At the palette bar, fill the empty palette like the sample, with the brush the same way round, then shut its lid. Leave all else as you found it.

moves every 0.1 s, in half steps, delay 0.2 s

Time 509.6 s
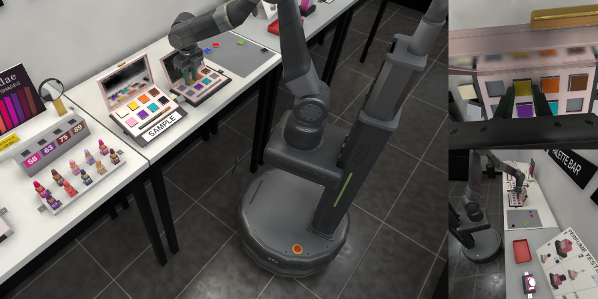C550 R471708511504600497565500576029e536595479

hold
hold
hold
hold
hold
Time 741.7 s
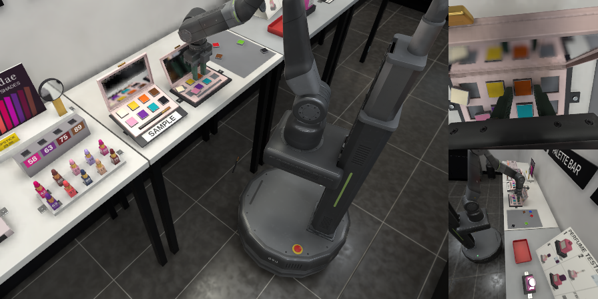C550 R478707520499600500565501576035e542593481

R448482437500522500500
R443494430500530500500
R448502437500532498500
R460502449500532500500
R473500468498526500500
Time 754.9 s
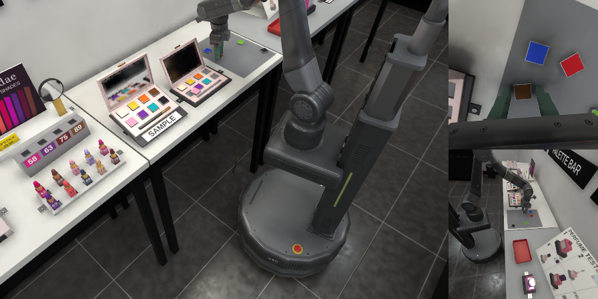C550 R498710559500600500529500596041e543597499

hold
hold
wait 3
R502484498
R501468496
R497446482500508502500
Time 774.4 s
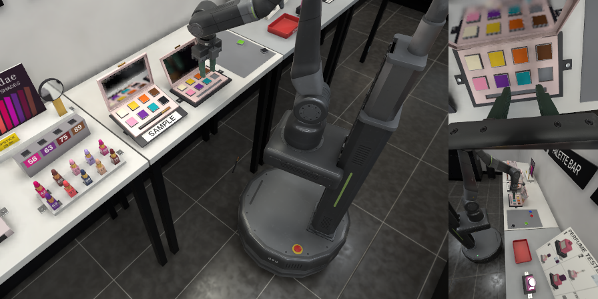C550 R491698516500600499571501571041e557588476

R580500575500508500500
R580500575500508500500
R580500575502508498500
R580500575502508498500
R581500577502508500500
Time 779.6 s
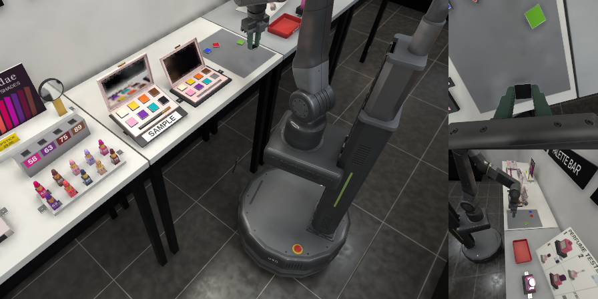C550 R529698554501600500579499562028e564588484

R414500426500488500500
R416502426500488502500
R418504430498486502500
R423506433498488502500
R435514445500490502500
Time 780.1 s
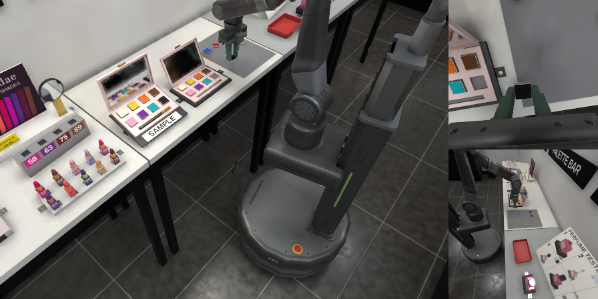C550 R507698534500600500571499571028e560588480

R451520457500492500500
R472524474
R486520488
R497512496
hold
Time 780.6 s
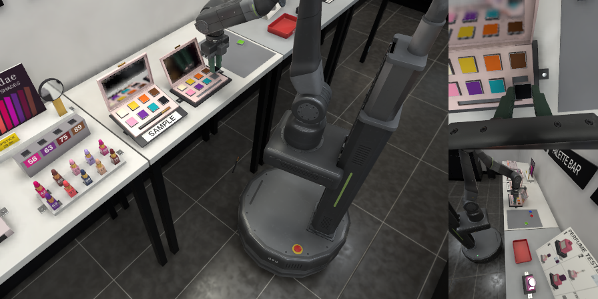C550 R494703523501600500566499575028e553589479

hold
hold
hold
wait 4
R500508500
R500516500
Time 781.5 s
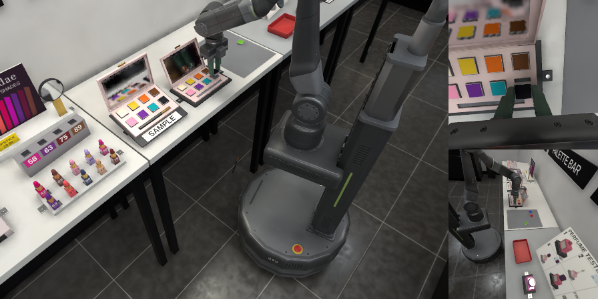C550 R493704522500600500566500575028e553590479

R500516500
R500510500
hold
hold
hold
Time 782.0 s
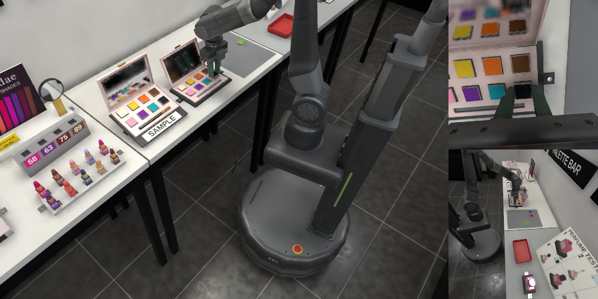C550 R493707523500600500566500575028e551590480

hold
R502496498
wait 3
R502506500
R502512500500500500507
R502510500
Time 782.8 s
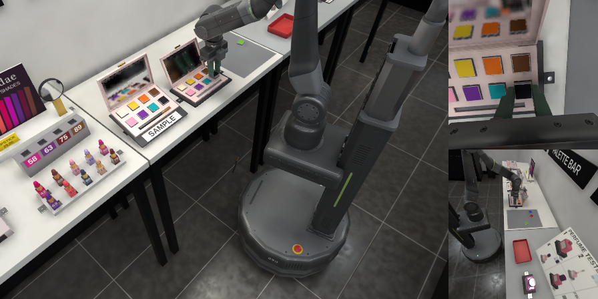C550 R493707522500600500566500575028e551590480

hold
hold
hold
R502500500
hold
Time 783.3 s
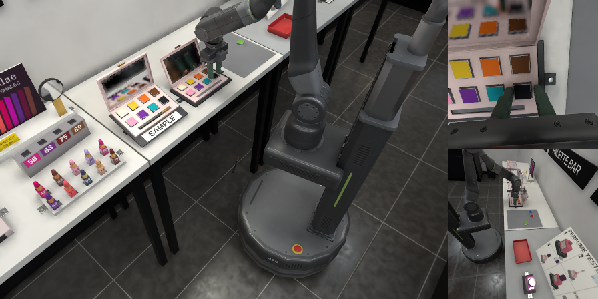C550 R493708522500600500566500575035e550590480

hold
hold
R502490500
R502480500
R500466500
R500454498500500500495
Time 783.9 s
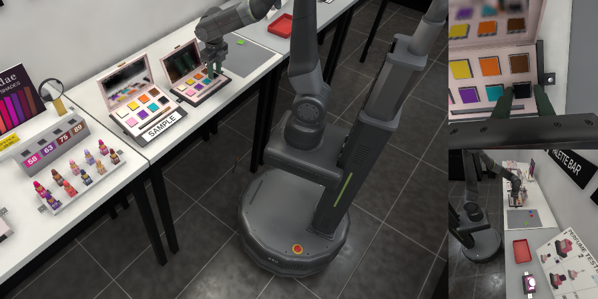C550 R493707522500600500566500575035e552590480

R501438496505504503500
R504426487509506507500
R511420464515510508500
R517424439518514509500
R523442415520516511500
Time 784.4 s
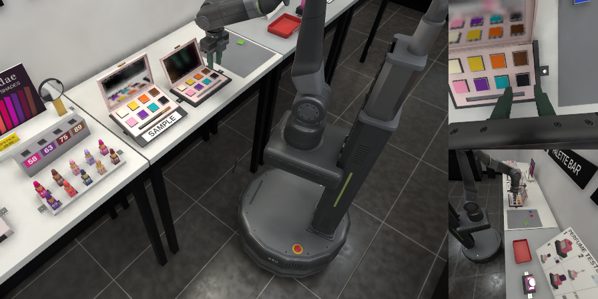C550 R494692521497600505568498573035e565587473

R526460403520516513500
R523472397520516513500
R518478396518516513500
R512482395518516513500
R508486392520516511500
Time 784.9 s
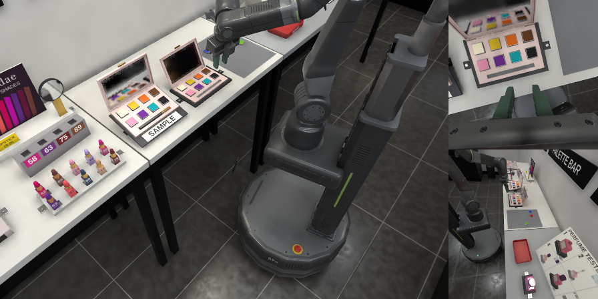C550 R500679497489596525579493561030e591586469

R498492391520514511500
R491496390520514511500
R485498391518516511500
R481500392518516511500
R479502392520516511500
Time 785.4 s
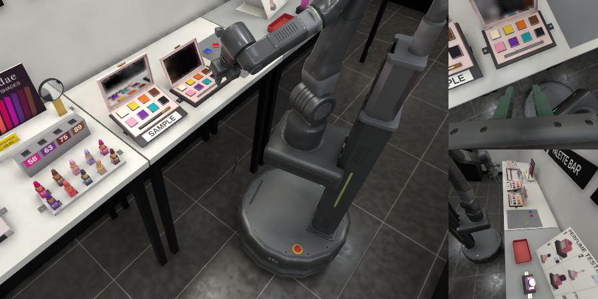C550 R500676468483588545587493548030e585586472

R477502392520516511500
R478502394520516511500
R481502402520516511500
R485502417520516513500
R488502435518514511500
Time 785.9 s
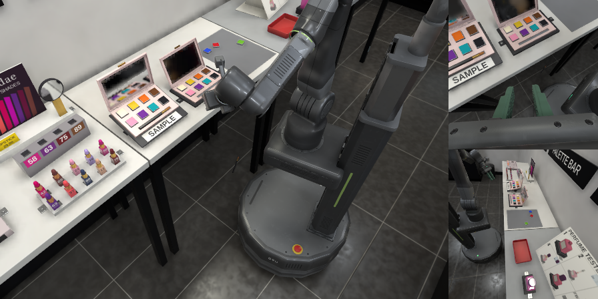C550 R495676439481576563594495534030e566588452

R491502455516512510500
R494500473511510506500
R498500488
hold
hold
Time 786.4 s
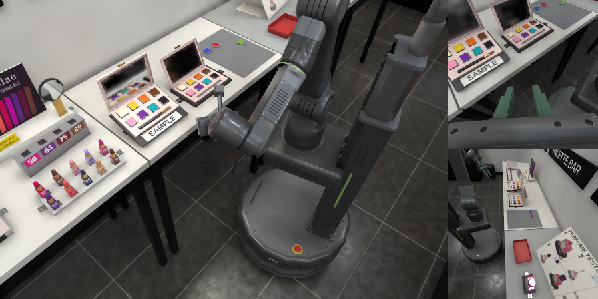C550 R493676426483565574597500523030e558592438

hold
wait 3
R499498504
hold
hold
R500500502
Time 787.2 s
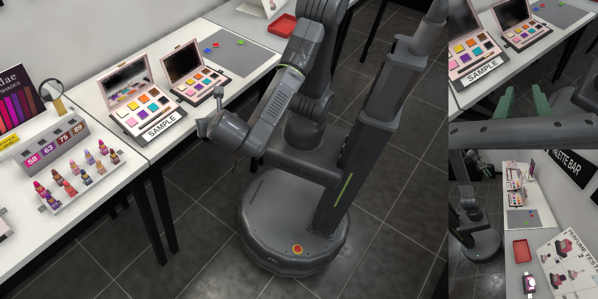C550 R492676426483565575597500522030e558592438

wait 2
R500504502
R500512502e500512498
R500520502e500522500
R500526502e500532500
R500534502e500538500
R500542502e500542498
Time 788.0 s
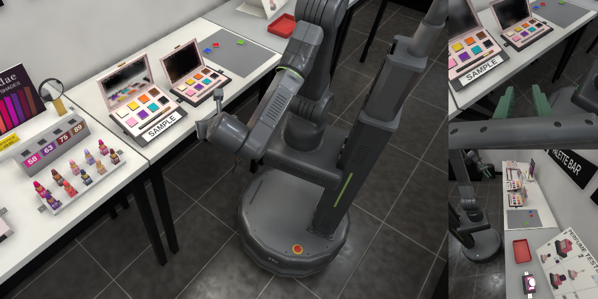C550 R492680426483565575597500522030e558596438

R502548502e497544496
R502550502e497544496
R500548502e497544496
R500542502e500542498
R500540502e500542500
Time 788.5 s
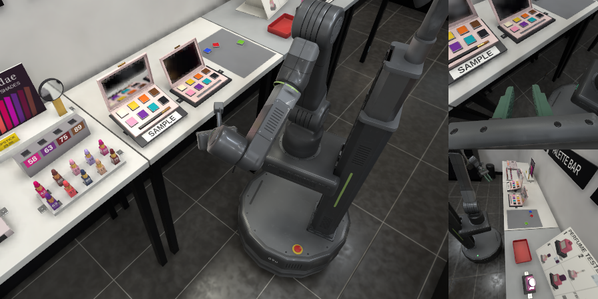C550 R492692425483564575597500522030e557608437

R500540502e500542500
R500542502e500542498
R500540502e500542498
R500538502e500542500
R500540502e500542500
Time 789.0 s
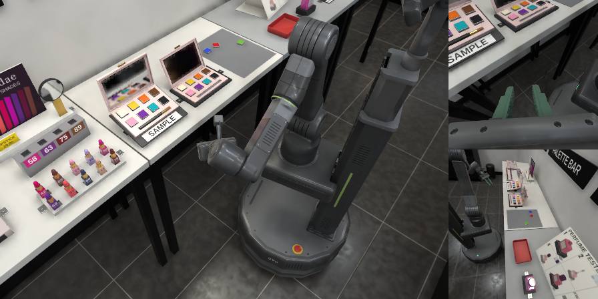C550 R492703426483564575597500522030e557619437

R500540502e500542500
R500542502e500542498
R500540502e500542498
R500540502e500542498
R502538502e500542500
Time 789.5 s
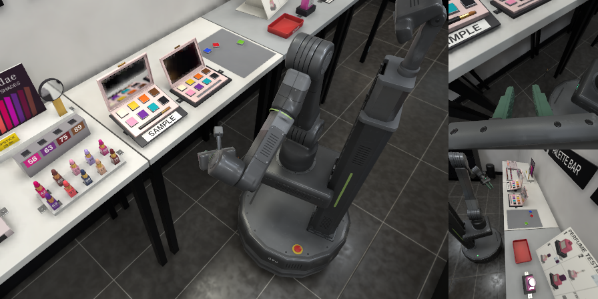C550 R492713426483565575597500522030e557628437

R502540502e500542498
R500540502e500542498
R500542502e500542498
R500538502e500542500
R500538502e500542500
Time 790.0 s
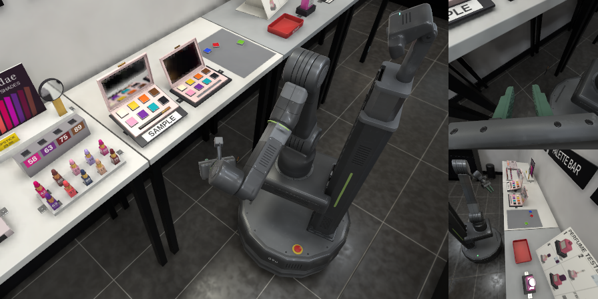C550 R492725426483564575597500522030e557641437

R500542502e500542498
R500542500e500542498
R500542500e500542498
R500540502e500542498
R500538502e500542500
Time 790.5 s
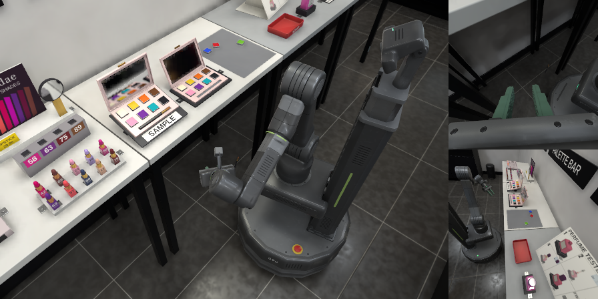C550 R492737426483565575597500522030e557652437

R500540502e500542500
R500540502e500542498
R500536502e500540500
R500528502e503538504
R502520502e503530504
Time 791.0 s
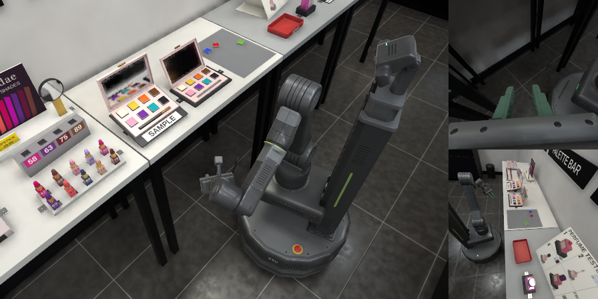C550 R492747426483564575597500522030e557663437

R500512502e502518500
R500504500
hold
hold
hold
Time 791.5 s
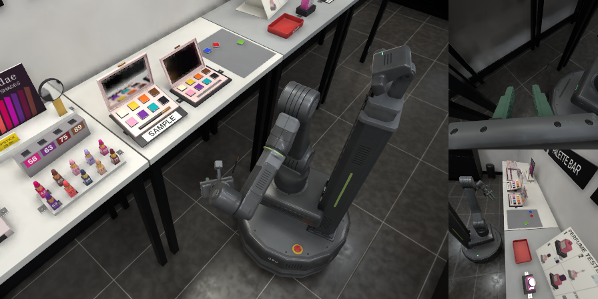C550 R492751426483565574597500522030e558667438

R500518500498502500500
R502538498494506501500
R501566494488508500500
R501588492482510499500
R498602490477514497500
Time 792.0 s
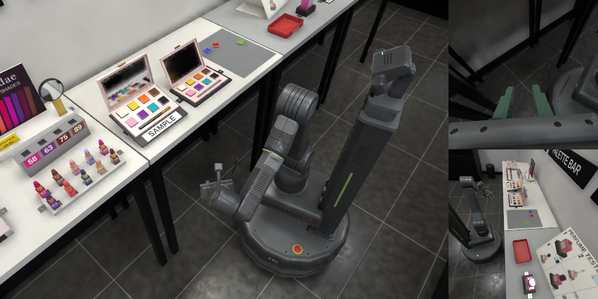C550 R493759425486568572598501519030e556669435

R500606490477516497500
R500608488477514497500
R500610488478514499500
R500610490476514500500
R500610490475514498500
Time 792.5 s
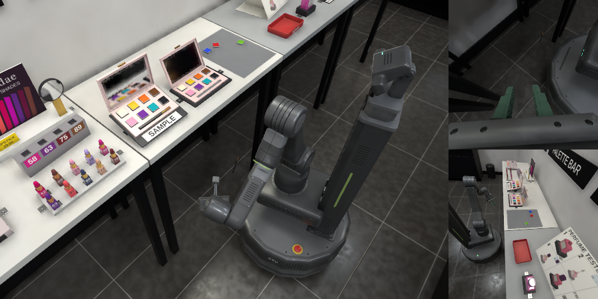C550 R492788422496581559600501506030e545675427

R501608492477514497500
R501610492477514497500
R499610494476514500500
R499608496476514500500
R500608498477514497500
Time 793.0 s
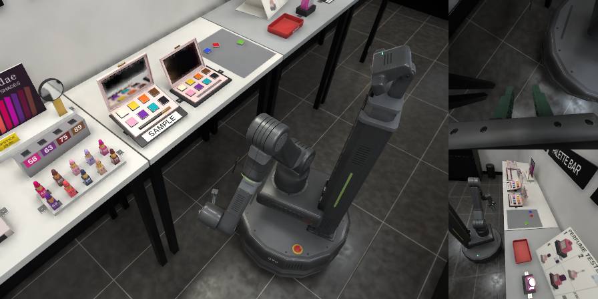C550 R492817419504591541600499492030e532686418

R500608500477514497500
R500610502476514500500
R500608502476514500500
R500608502477516497500
R498608502480514499500
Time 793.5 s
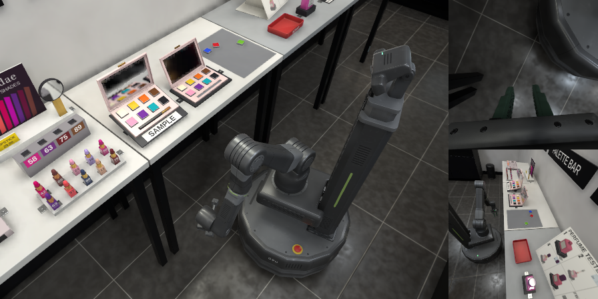C550 R492847419510597520598494480030e515702412

R498610502484510500500
R500610502490506500500
R500608502
R500600502
R500562502
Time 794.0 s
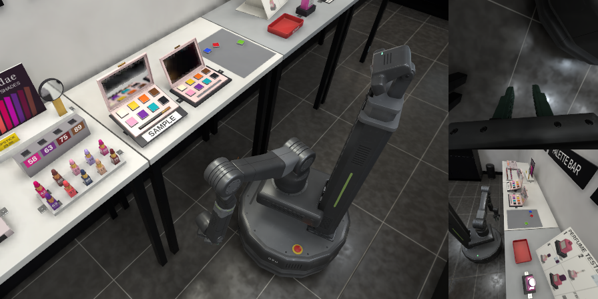C550 R492877420513599508596490472030e500728407

R500522500
hold
hold
hold
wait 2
R500498498
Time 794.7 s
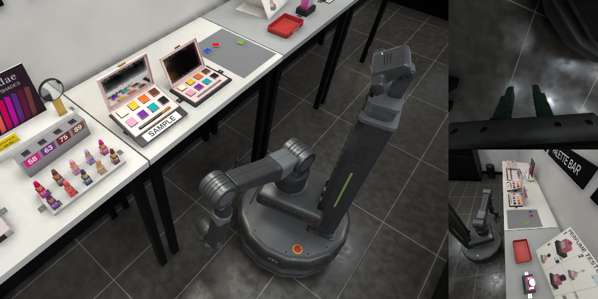C550 R492885420512599508596490472030e498736405

hold
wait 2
R501544504
R497590509
R493608521498500500500
R487598536
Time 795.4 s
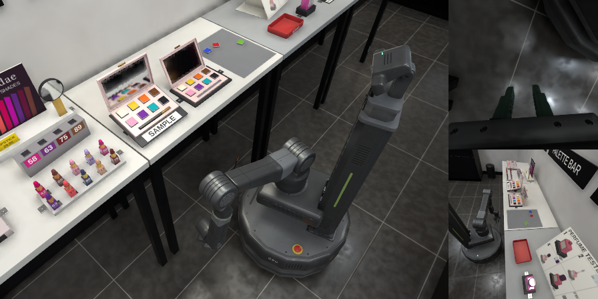C550 R492891420513599508596490472030e495745404

R479576560496500501500
R472550581496500499500
R466526596496500499500
R467510604496500499500
R470502608496500501500
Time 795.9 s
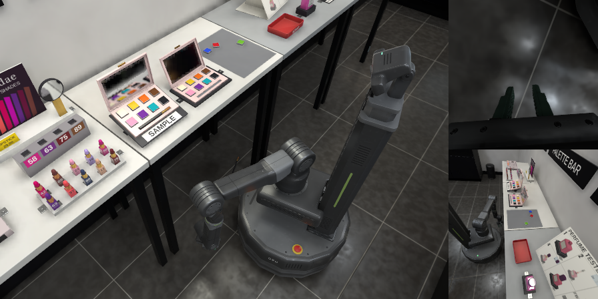C550 R487911432513599505596489473030e486762414

R474500607496500501500
R478500609496500501500
R482498608496502501500
R484498610498502502500
R484496610499500506500
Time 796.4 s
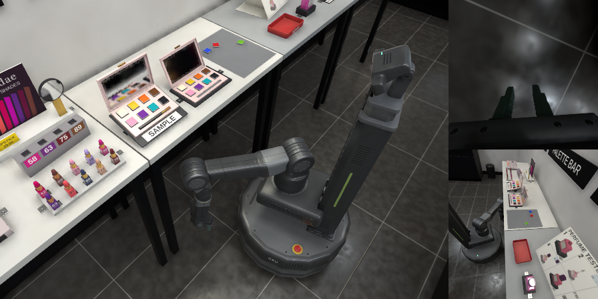C550 R479913464514599501595487473030e472764450

R484496610497500509500
R484494608500500510500
R486494609502500510500
R490496609502500510500
R501496609502500510500
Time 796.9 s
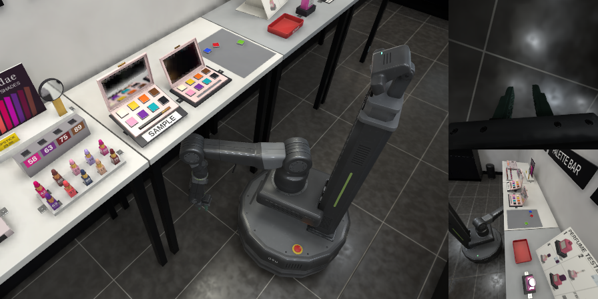C550 R475912493508600499596492473030e472762480

R511496610503500508500
R521498608503500506500
R530500605503500506500
R542500601
R553498597
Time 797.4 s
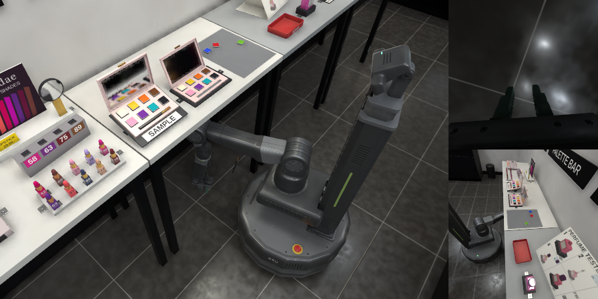C550 R477912522501600500596499473030e478762507

R564500589
R573500582
R580502575
R585502568
R588502561
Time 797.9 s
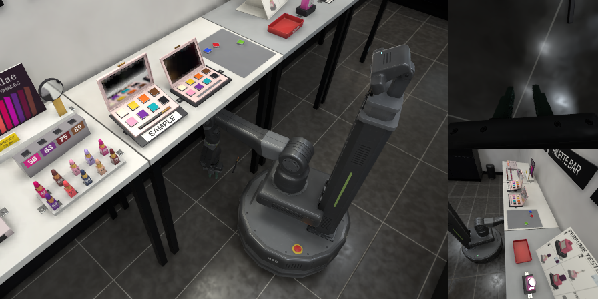C550 R493912547500600500596500473030e491762531

R584500558
R575500551
R561500541
R543500528
R527500518
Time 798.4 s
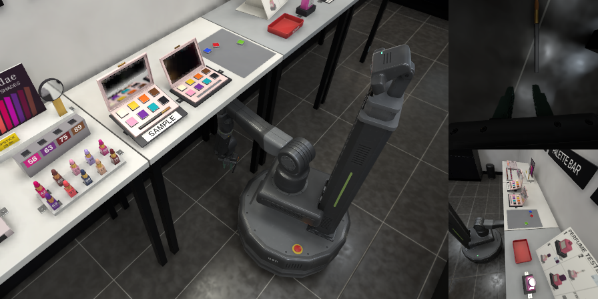C550 R515913562500600500596500473030e507763549

R514500510
hold
hold
hold
hold
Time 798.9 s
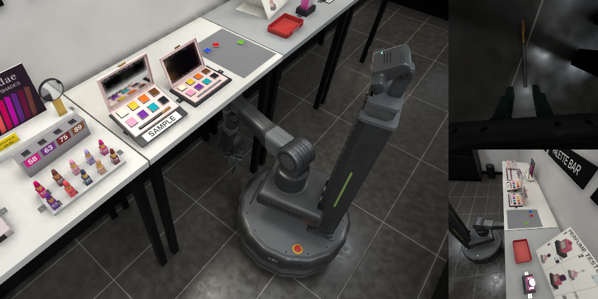C550 R520913566500600500596500473030e510763552

R506504515500504500496
R513512530498508500500
R519520542498508500500
R519522544
R516518536
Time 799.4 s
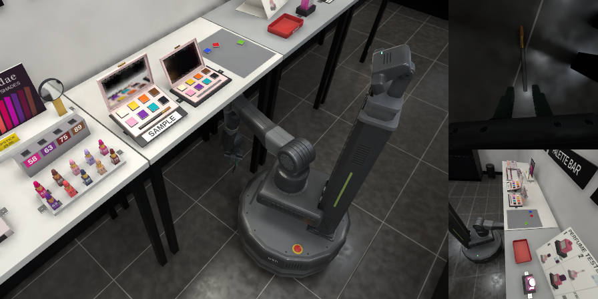C550 R521914569500600500595500470026e512765553

R512510524
R506506511
hold
R500498500
hold
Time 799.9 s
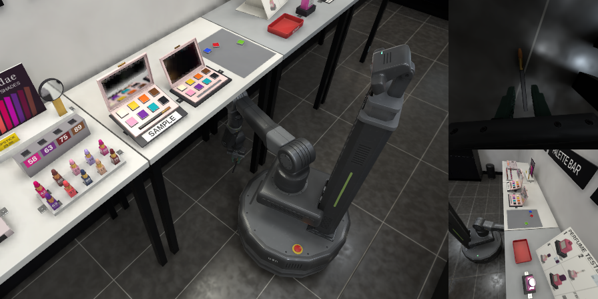C550 R524919577500600499595500468026e518770558

hold
hold
R500508500502500500500
R500518502
R500524500
R500522500
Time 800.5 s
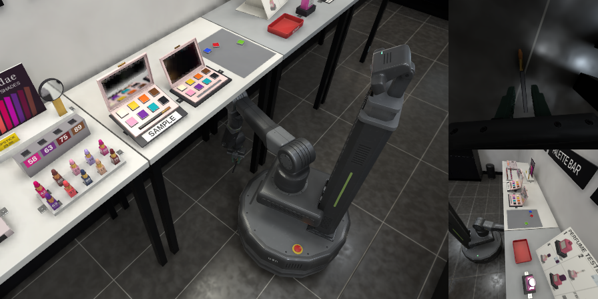C550 R524921577500600500595500468026e518772558

R500520500
R500514500
R500510500
R498506500
hold
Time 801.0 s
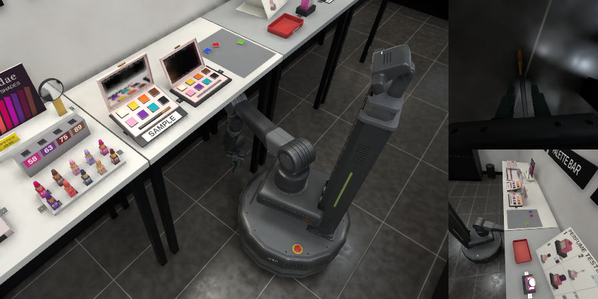C550 R524926577500600500595500468026e518777557

hold
R500498500500500500482
hold
hold
hold
hold
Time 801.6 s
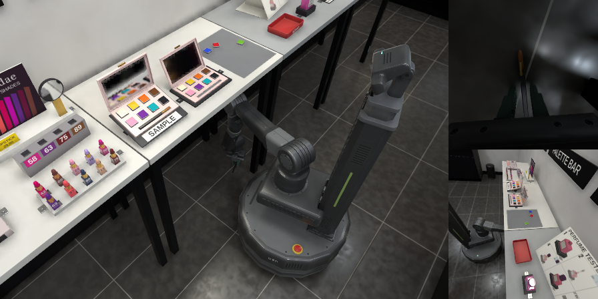C550 R524926577500600500595500468008e518777557

hold
R497482496
R493464491
R479442481
R462434465
R442448448
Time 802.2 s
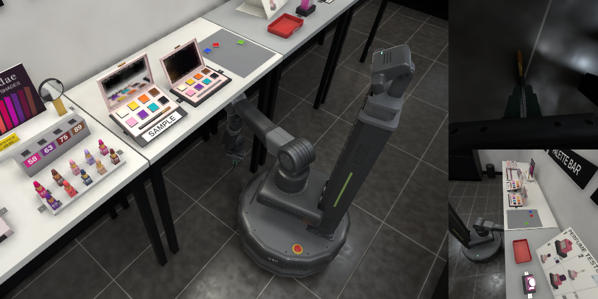C550 R522919575500600500595500468008e516770556

R428472436
R418488430
R416492428
R418496428
R420496427
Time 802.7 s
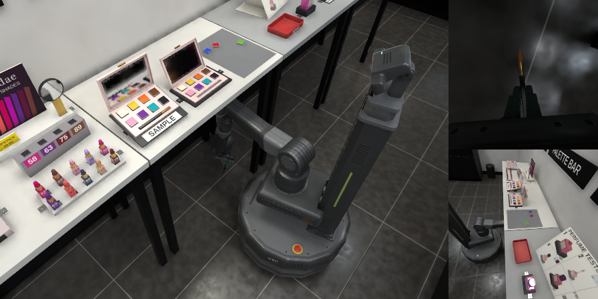C550 R503912558500600500595500468008e498762540

R421498423
R427498418
R436498411
R443496406
R453498402
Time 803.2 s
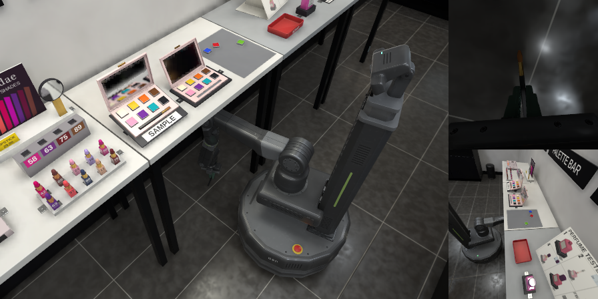C550 R483911537500600500595500468008e483762518

R462500399500500498500
R472500395497500494500
R482500394497500492500
R492500392497500492500
R501502391497500492500
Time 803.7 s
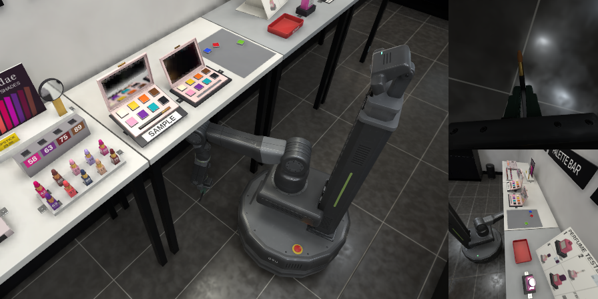C550 R474911512503600500595497468008e475762498

R510502391499500492500
R514502391501498492500
R516502392501500492500
R516502392501500492500
R516500392501500494500
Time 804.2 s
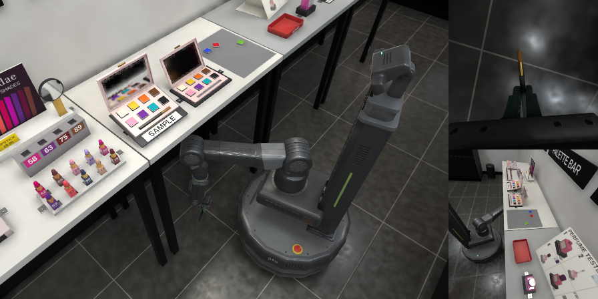C550 R476912480512599500594489469008e471763464

R516498392504500497500
R518498392504500499500
R520498392502500502500
R524496393502500502500
R529492396504500501500
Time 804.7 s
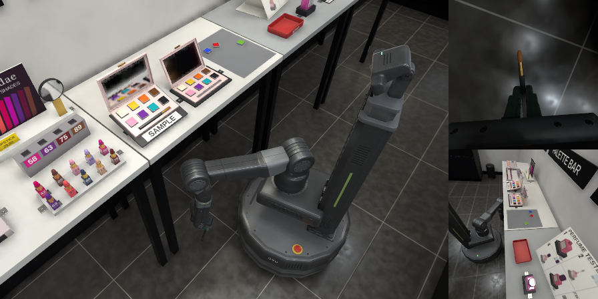C550 R481913451514599503594488468008e477763433

R533486398
R534474404502500502500
R528448421502500502500
R521420440
R514400461500500500500
